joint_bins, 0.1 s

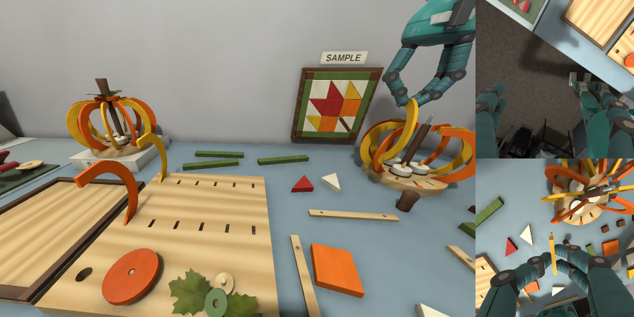R joints 76 110 -69 110 108 -85 156, 340 -477 191, -6 1 -100, -74 -67 4, 0, tips 0 -10 145, 12 6 146, -12 7 146. L joints 107 110 -71 124 -61 101 -49, 299 371 316, 0 0 -100, 0 -100 0, 126, tips 0 75 145, 12 -74 147, -12 -74 147. Torso joints 476. Base. Head -25 29. Camera 190 -39 236, 79 -37 -48, -43 -90 0

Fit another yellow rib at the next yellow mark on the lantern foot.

122 133 124 122 130 135 141 0 128 128 128 128 128 128 128 128 128 128 128 128 128 128 128 128 255 128 128 128 128 128 128 128 128 128 128 128 128 128 128 128
